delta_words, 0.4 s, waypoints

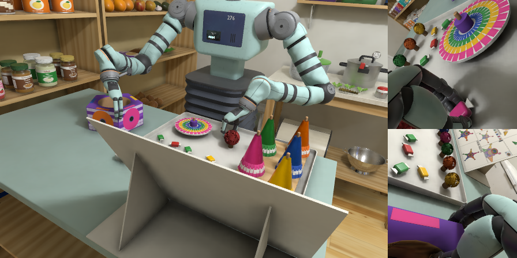R -246 392 854, -1 100 0, 38 0 -92, 35, tips 13 14 104, 18 61 105, 4 62 105. L 159 453 858, 0 100 0, 88 0 47, 16, tips 13 -22 105, 18 -51 106, 4 -51 105. Base. Camera 470, 3 45 89, 100 -6 0

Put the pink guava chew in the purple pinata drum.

R right 65 away 26 tipaway 1 ccw 25 tipright 1 close 15t500507499i500497499m500497499 L right 0 close 15t502490498i500508498m500502499 B500500500
